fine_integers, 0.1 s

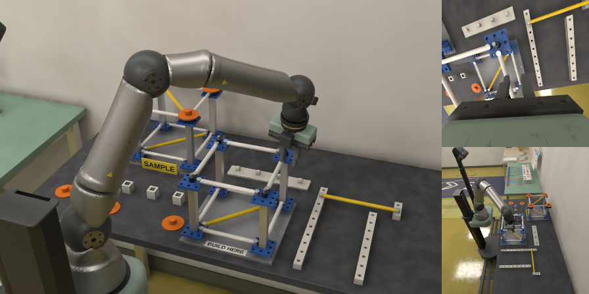R 435 -368 245, 17 10 -98, -17 -98 -12, 24. Base. Camera -714 -633 1032, 78 31 -54, 36 -93 -2
43500,-36761,24514,-30096,2696,-2388,2386,0,0,0

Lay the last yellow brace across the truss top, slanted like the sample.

46353,-39373,23346,-29871,5901,-2162,2386,-5,0,0
